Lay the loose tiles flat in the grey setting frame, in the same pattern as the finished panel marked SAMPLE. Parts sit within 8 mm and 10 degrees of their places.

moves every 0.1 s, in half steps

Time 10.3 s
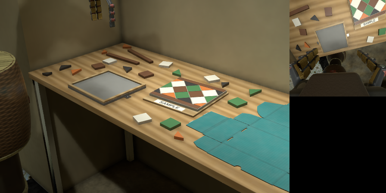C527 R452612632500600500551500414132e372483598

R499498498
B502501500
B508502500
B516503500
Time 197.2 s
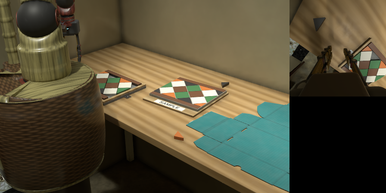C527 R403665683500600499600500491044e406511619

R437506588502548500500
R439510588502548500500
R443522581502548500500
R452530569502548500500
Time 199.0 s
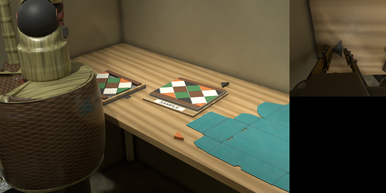C527 R386677709500600500570499429044e396531636

R501510494
R499512496501500502500
R499508498501500502481
R501504496500500500500
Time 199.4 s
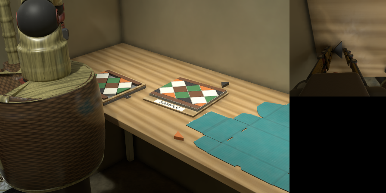C527 R386680709499600500570500429044e397533637

hold
R499498498
hold
hold
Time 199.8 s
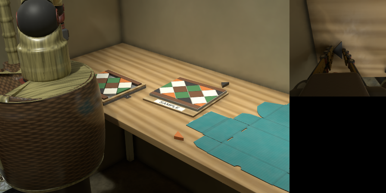C527 R386681709500600500570500429033e397533637

hold
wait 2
R499488498500500500490
R501476496
R508456492
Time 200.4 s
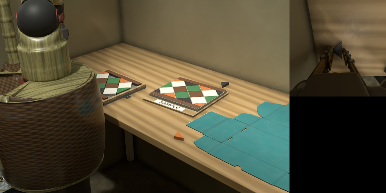C527 R386679709500600500570500429033e397532636

R521444482
R544442465500494500500
R564450450500484500500
R576462440500468500500
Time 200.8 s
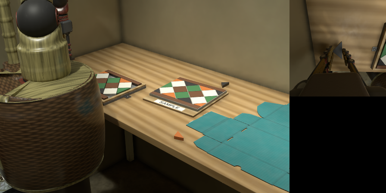C527 R394668702499600501574501433033e402521629

R581474439498454500500
R583486438499448498500
R583492440499446498500
R583494438499446498500
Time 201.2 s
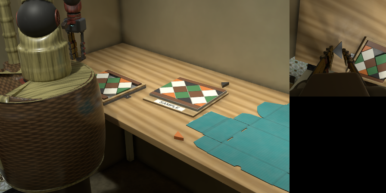C527 R412664689499600500594501465033e412513622

R583496438500446498500
R584498436500444500500
R584500436498444500500
R583502438500446498500
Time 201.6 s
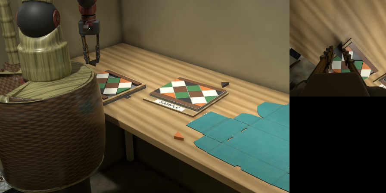C527 R431665676499600500600501506033e422509615

R581506439500446498500
R576512442499446498500
R568518451500446498500
R546526462500446498500
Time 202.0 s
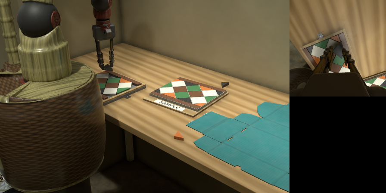C527 R447668664499600500589501545033e431508611

R526528478500450498500
R511522490499466498500
R503512497500482498500
R499504498500492498500
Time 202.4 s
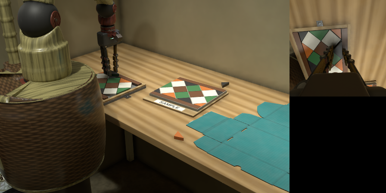C527 R451673661500600500574500567033e434511612

hold
hold
hold
R500496498
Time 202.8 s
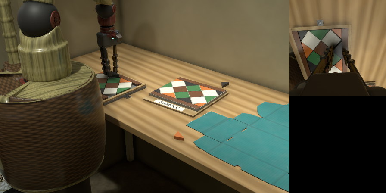C527 R451673661500600500574500568033e434512613

hold
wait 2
R499498498
R499500498502498500500
R500502498
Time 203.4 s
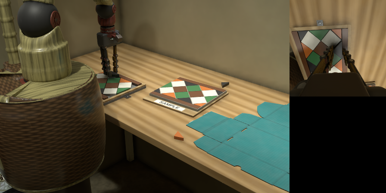C527 R451674661500600500573500568033e434512613

R501504496
R499504498
R499504498
R500502498
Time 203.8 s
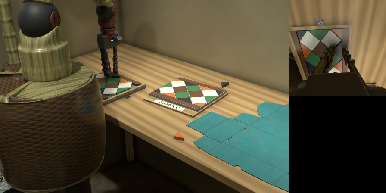C527 R451675661500600500573500568033e434513613

R500502498
R499502498
R499500498
hold
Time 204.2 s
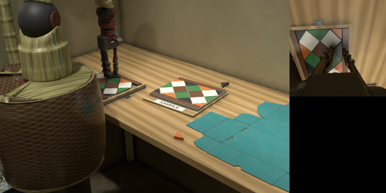C527 R451676661500600500573500568033e435514614

hold
R500496498500500500510
R500496498500500500508
hold
hold
